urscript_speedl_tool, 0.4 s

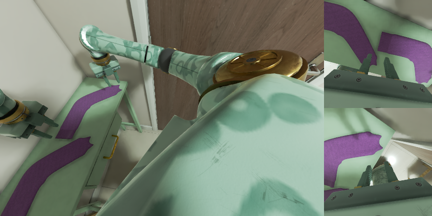R -247 423 426, 1 100 -1, 83 0 56, 36. L -428 418 165, 1 100 0, 4 0 100, 36. Base. Camera 1347, 0 84 54, 100 0 0

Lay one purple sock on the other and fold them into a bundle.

speedl(in_tool([0.045, -0.050, -0.003, 0.00, 0.01, 0.05]), a=5) # right
rq_move(170) # right
speedl(in_tool([0.000, 0.000, 0.000, 0.00, 0.00, 0.00]), a=5) # left
rq_move(172) # left
set_base([0.000, 0.000, 0.000])
